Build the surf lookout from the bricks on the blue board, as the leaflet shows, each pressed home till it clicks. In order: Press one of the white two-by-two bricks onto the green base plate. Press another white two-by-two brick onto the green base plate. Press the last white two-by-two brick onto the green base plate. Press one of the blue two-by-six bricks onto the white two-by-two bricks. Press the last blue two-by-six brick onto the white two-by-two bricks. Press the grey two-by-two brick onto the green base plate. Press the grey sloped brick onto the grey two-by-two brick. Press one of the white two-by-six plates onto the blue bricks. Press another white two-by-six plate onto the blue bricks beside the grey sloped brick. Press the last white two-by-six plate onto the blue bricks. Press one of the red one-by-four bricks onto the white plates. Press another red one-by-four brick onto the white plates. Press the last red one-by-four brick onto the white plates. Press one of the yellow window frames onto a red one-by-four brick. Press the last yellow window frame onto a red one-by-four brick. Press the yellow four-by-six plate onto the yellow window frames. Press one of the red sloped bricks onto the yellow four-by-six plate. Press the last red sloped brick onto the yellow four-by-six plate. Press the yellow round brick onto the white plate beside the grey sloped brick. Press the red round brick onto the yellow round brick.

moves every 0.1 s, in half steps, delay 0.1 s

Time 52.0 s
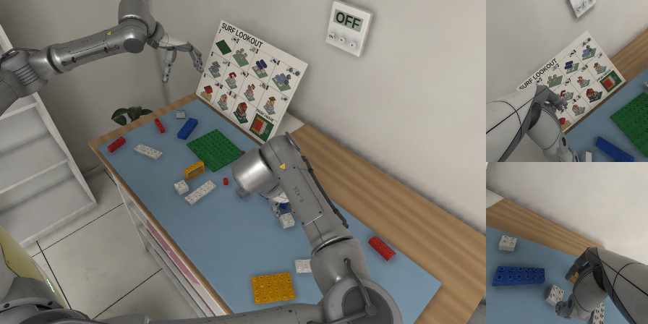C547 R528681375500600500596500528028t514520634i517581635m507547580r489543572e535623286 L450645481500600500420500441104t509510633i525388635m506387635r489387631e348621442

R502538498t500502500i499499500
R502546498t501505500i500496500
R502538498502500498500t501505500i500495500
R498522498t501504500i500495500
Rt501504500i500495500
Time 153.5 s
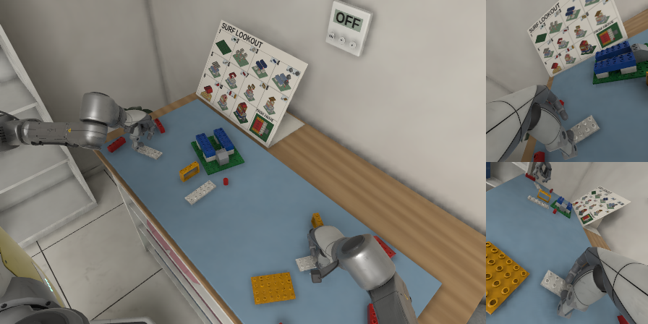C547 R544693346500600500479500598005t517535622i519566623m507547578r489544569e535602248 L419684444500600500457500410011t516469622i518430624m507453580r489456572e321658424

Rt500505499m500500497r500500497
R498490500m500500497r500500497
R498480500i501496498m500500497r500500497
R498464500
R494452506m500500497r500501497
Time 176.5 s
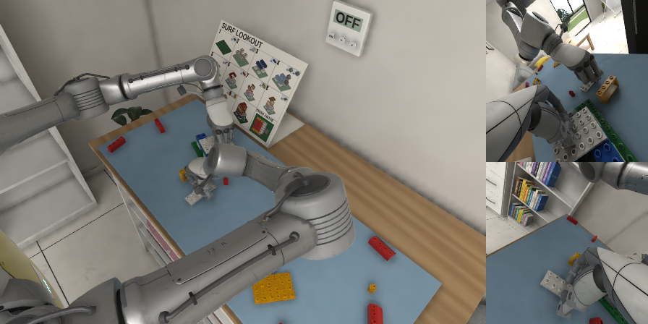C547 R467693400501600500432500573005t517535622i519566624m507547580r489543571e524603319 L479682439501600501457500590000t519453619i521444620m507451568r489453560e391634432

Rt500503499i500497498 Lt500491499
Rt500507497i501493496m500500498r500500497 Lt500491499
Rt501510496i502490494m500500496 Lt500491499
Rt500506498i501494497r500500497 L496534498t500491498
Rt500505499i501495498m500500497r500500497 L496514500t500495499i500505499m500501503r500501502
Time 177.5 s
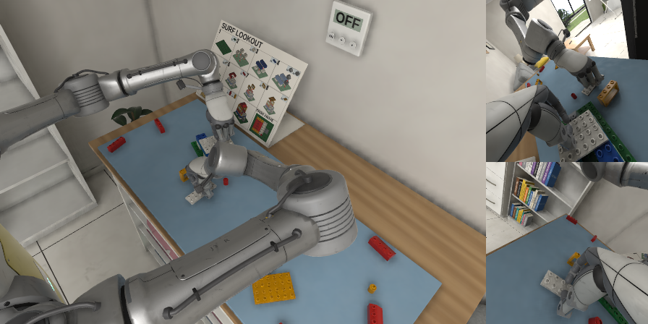C547 R467693401500600500432500573005t517535622i518566624m507547572r489544564e524602319 L477675440500600500455500589000t518461622i519437623m507452576r489457571e387631435

R496490498t500505498i501495498m500500497 L413464516498476500500m500500502
R498480500t500505498m500501498r500501498 L396466521498472500500m500500502e382492530
R498468506500502500500t500505498r500502499e502496496 L388466522498470500500m500500502
R499458516500504500500t500506498e496490506 L386466520498468500500m500500502
R503452542500508500500 L386472520498468500500m500500502
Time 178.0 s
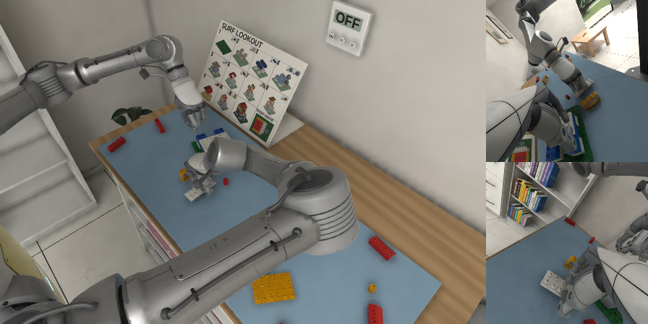C547 R467687402500600500433500574006t517535622i519566624m507548569r489546561e524599318 L452666445500600500434500575001t518461622i519437624m507453579r489456571e355629441

R507446569500512500500 L388474522498468500500
R508446589500516500500 L392482522498470502500
R509450597500518500500t500507498i501494497 L398488521498472502500
R509460603502520500500t500508498i501493497 L421496514500478502500
R508472607502520500500t500509497i501492496m500501499 L447498508500486500500
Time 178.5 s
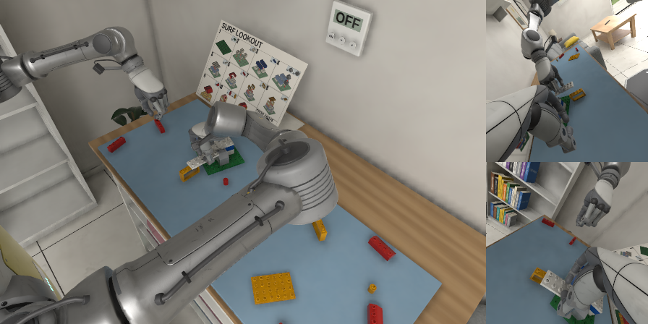C547 R469675425500600499444501583006t517535622i518566624m507548569r489547561e515595330 L425662451500600500417500556001t518461622i519437624m507453580r489456571e325623438

R510486611502520498500t501510497i502490496 L476500502
R510496611502520498500t501511496i502489495r499500499 L492498499
R509504597504518498500t501512496 L500500498500500502500
R507512575504516498500t501512496 L500498498
R505522542t501512496
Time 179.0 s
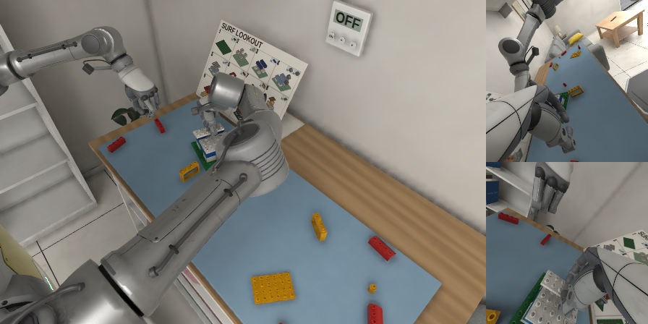C547 R471674451499600499458501591006t517535622i518566624m507549568r488547560e499603347 L422663452500600500416500554001t518461622i519437624m507453580r489456571e322623437

R501530516502504498500t501512496
R502524502502502498500t501512496
Rt501512496
Rt501512496
R498498496t501512496
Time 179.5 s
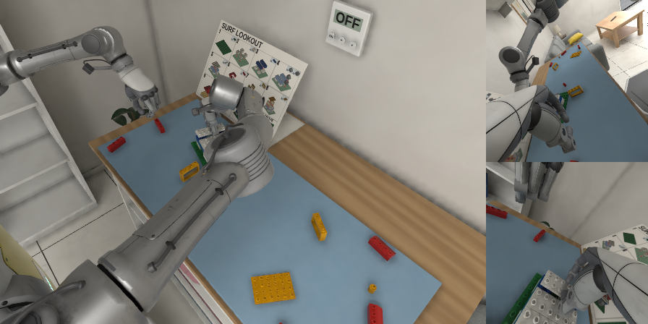C547 R471678454500600500460500592006t517535623i518566624m507549568r488546560e496608349 L422662452500600500416500554001t518461622i519437624m507453580r489456571e322623437

Rt501512496
Rt500512495
R500498494t500512495
Rt500512495 L502498496
Rt500512496
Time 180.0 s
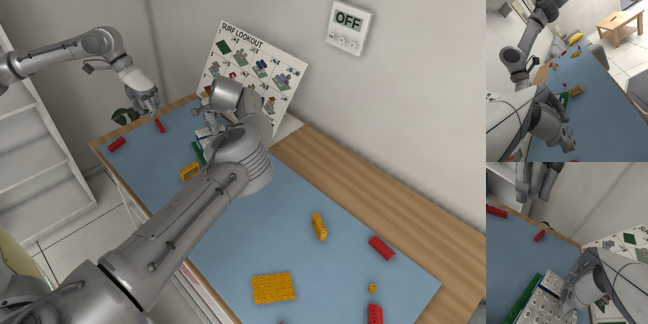C547 R471679454500600500460500592006t517535622i518566624m507549568r488546560e496607349 L422663452500600500416500554001t518461622i519437624m507453580r489456571e322623437

Rt500512496 L500498496
Rt500512496
Rt500512496
R498500494502500500500t500512496
R499506492504500498500t500512495
R501510492t500512495
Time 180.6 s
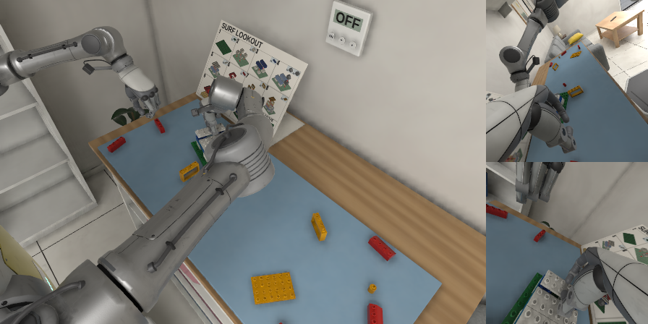C547 R471679453500600500460500592006t517535623i518566624m507549568r488546560e497607348 L422663451500600500416500554001t518461622i519437624m507453580r489456571e322623437

R500510496502500500500t500512495
R500506498t500512496
R500502498t500511496
R500498498t500512496
R498498498t500511496
R496498496t500512496
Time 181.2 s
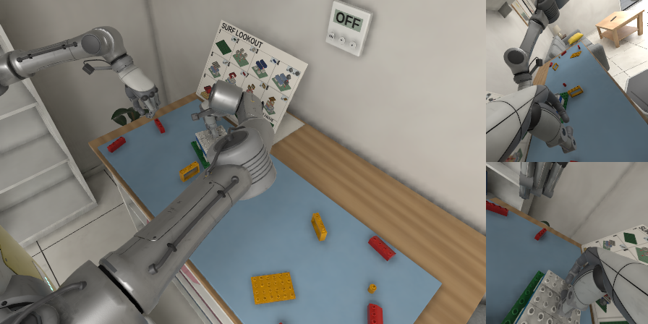C547 R471681453500600502460499592006t517535622i518566624m507549568r488546560e497608348 L422663451500600500416500554001t518461622i519437624m507453580r489456571e322623437

R496498494t500512496
R501498492t500511496
R503498492t500511496
R504498494t500511496
R504498498t500511496
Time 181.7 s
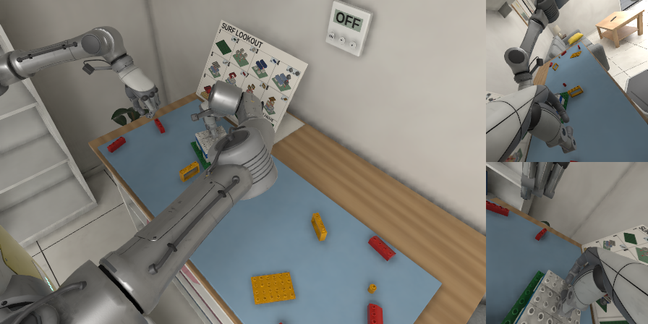C547 R471681453501600502460499592006t517536622i518566624m507549568r488546560e497608348 L422663451500600500416500554001t518461622i519437624m507453580r489456571e322623437

R502502500t500511496
R498506498t500512496
R496508496t500512496
Rt500512496
Rt500512496
Rt500512496
Rt500512496
R498504496t500516494i503484493
